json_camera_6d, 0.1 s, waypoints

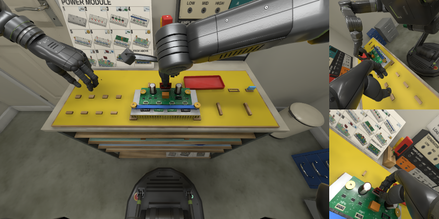R 3 -106 437, -1 50 86, 2 -86 50, 1, tips 15 39 124, 23 55 126, 6 56 125, -10 42 56, -22 42 51. L -267 -81 364, 0 54 84, -98 -15 9, 34, tips 15 -22 124, 24 -71 125, 7 -71 125, -10 -40 66, -21 -39 60. Base. Head 0 45. Camera 410, 0 -54 -84
{"right": {"position": [0.003, -0.106, 0.437], "rotation": [-1.000, -0.024, 0.001, 0.021, -0.864, 0.504], "gripper": 0.001, "thumb": [0.015, 0.039, 0.124], "index": [0.023, 0.055, 0.126], "middle": [0.006, 0.056, 0.125], "ring": [-0.010, 0.042, 0.056], "little": [-0.022, 0.042, 0.051]}, "left": {"position": [-0.267, -0.081, 0.364], "rotation": [-0.175, 0.831, -0.529, -0.985, -0.147, 0.095], "gripper": 0.034, "thumb": [0.015, -0.022, 0.124], "index": [0.024, -0.071, 0.125], "middle": [0.007, -0.071, 0.125], "ring": [-0.010, -0.040, 0.066], "little": [-0.021, -0.039, 0.060]}, "base": [0.000, 0.000, 0.000], "head": [0.000, 0.785]}

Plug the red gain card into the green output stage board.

{"right": {"position": [0.003, -0.106, 0.437], "rotation": [-1.000, -0.024, 0.001, 0.021, -0.863, 0.504], "gripper": 0.014, "thumb": [0.015, 0.032, 0.124], "index": [0.023, 0.062, 0.125], "middle": [0.006, 0.062, 0.125], "ring": [-0.010, 0.042, 0.059], "little": [-0.021, 0.039, 0.054]}, "left": {"position": [-0.267, -0.081, 0.364], "rotation": [-0.180, 0.829, -0.529, -0.984, -0.155, 0.093], "gripper": 0.035, "thumb": [0.015, -0.022, 0.124], "index": [0.024, -0.072, 0.125], "middle": [0.007, -0.072, 0.125], "ring": [-0.010, -0.040, 0.065], "little": [-0.022, -0.039, 0.060]}, "base": [0.000, 0.000, 0.001], "head": [-0.012, 0.779]}
